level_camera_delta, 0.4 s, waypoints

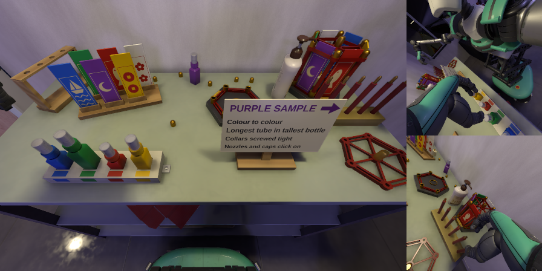R 526 172 370, 0 100 -1, -49 0 87, 38, tips 15 20 124, 23 73 125, 6 73 125, -10 40 66, -21 39 60. L -291 136 163, -4 100 2, -96 -4 29, 45, tips 15 -17 125, 24 -77 125, 6 -77 125, -10 -40 66, -22 -39 58. Base. Head 0 40. Camera 1221, 0 79 62, 100 0 0

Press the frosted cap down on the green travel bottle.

R500500500500500500501t500500500i500500500m500500500r500500500l500500499 L500492496499500500501t500500500i501500500m500500500r501500501l500500501 B500500500
